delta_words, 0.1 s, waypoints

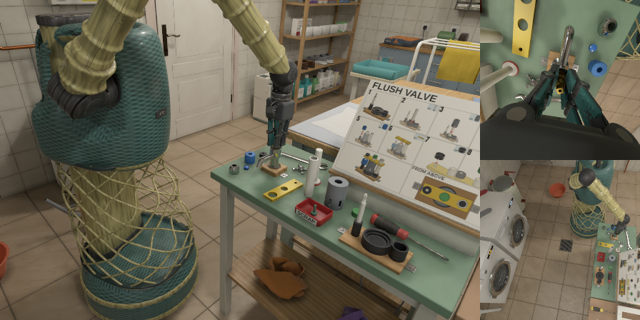R 141 467 989, 0 100 0, -66 0 75, 15. Camera 587, 2 48 88, 100 -3 0

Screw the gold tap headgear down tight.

R up 1 away 1 tipaway 0 open 13
